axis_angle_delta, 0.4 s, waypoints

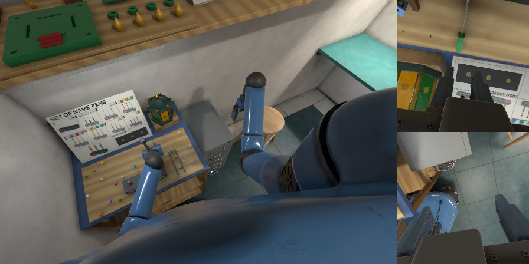R 485 -415 226, 0 0 -100, 0 -100 0, 94. L 546 77 88, 72 5 -69, -8 100 0, 28. Base. Camera 92 -23 927, 47 -18 -87, -35 -94 0

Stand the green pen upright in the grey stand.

right position: 0.0 0.0 0.0
left position: 1.7 -1.0 -3.5; rotation: -0.22 0.94 -0.27 1.2
base: 0.0 0.0 0.0
